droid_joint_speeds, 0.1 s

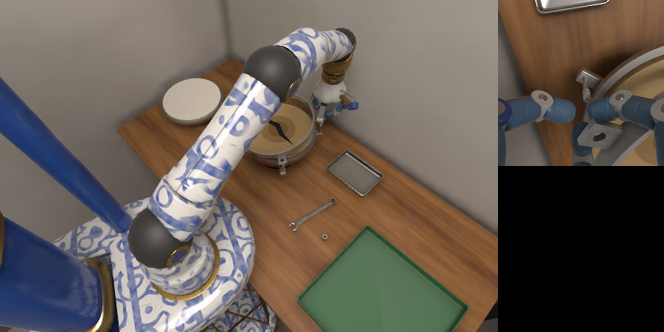R joints -24 55 12 65 -10 62 -128, 570 295 918, -2 0 -100, -96 28 2, 12, tips 0 -14 133, 13 7 133, -11 8 133. Torso joints 567. Base. Camera 172 -254 1642, 14 54 -83, 93 -35 -7

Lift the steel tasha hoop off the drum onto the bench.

[-0.04, -0.18, -0.02, 0.22, -0.05, -0.16, 0.08, 0.93, 0.000, 0.000, 0.000, 0.000, 0.000, 0.000, 0.001, -0.009, 0.001, 0.000, 0.000, 0.000, 0.00]
